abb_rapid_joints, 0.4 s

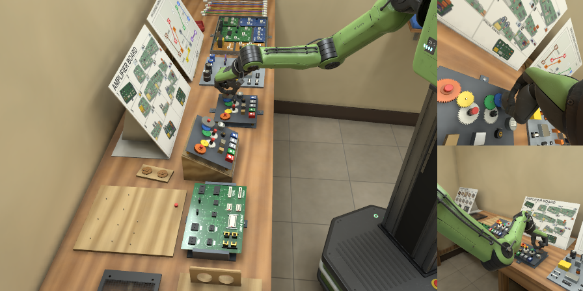R joints 15 37 85 -84 42, 487 -510 41, -19 -16 -97, 62 -79 1, 0, tips 17 41 104, 19 52 106, 7 43 73, -10 40 64. Torso joints 714. Base. Camera 992 702 894, -27 -72 -64, -93 38 -2
MoveAbsJ [14.7,37.0,85.1,-84.2,42.3], vmax, fine, tool0;
g_MoveTo 0.0;
Set_thumb [16.8,40.7,104.4];
Set_index [19.5,51.7,105.6];
Set_middle [6.6,43.4,72.5];
Set_ring [-10.0,40.3,64.4];
Set_torso [713.8];
Set_base [0.0,0.0,0.0];

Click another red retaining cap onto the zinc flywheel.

MoveAbsJ [14.4,36.8,83.9,-83.4,41.8], vmax, fine, tool0;
Set_thumb [18.0,45.8,102.6];
Set_index [20.3,45.0,104.1];
Set_middle [6.7,43.5,66.8];
Set_ring [-10.0,40.4,58.7];
Set_base [-0.1,0.0,0.0];
